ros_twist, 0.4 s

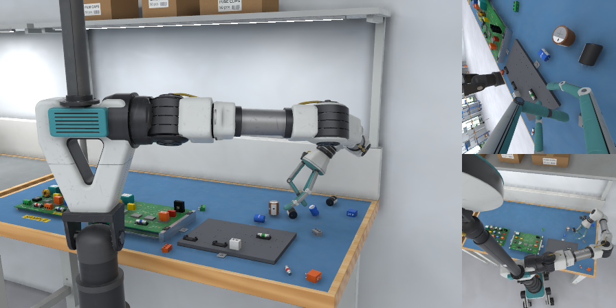R 324 -495 87, -28 62 -74, -19 -79 -59, 58, tips 0 53 154, 23 13 200, -23 13 200. Base. Camera -1045 -452 599, 97 9 -25, 8 -100 -2

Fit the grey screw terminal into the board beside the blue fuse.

twist: {linear: {x: -0.037, y: -0.186, z: -0.014}, angular: {x: 0.26, y: -0.50, z: 0.35}}
gripper: {position: 0.058}
thumb: {thumb_x: 0.000, thumb_y: 0.000, thumb_z: 0.000}
index: {index_x: 0.000, index_y: 0.000, index_z: 0.000}
middle: {middle_x: 0.000, middle_y: 0.000, middle_z: 0.000}
cmd_vel: {linear: {x: 0.000, y: 0.000}, angular: {z: 0.000}}
